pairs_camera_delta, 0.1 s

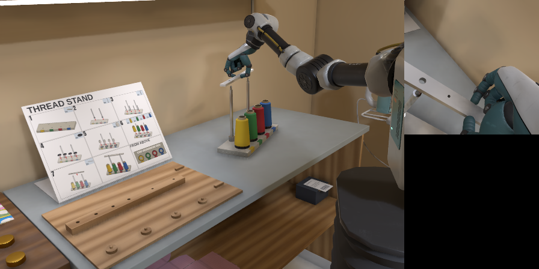R 138 -214 1394, 5 94 34, -87 -13 48, 9, tips 17 29 107, 18 61 108, 6 45 62, -10 43 56, -22 42 51. Base. Camera 523, -5 -94 -34

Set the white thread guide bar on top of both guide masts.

position x=+1 y=+2 z=+1 rotation rx=+0.0 ry=+0.2 rz=+0.1 grip=-9 thumb thumb_x=+0 thumb_y=+2 thumb_z=-2 index index_x=+1 index_y=-9 index_z=-5 middle middle_x=+0 middle_y=+0 middle_z=+0 ring ring_x=+0 ring_y=-1 ring_z=+0 little little_x=+0 little_y=+0 little_z=+0 | base forward=+0 left=+0 turn_left=+0.0
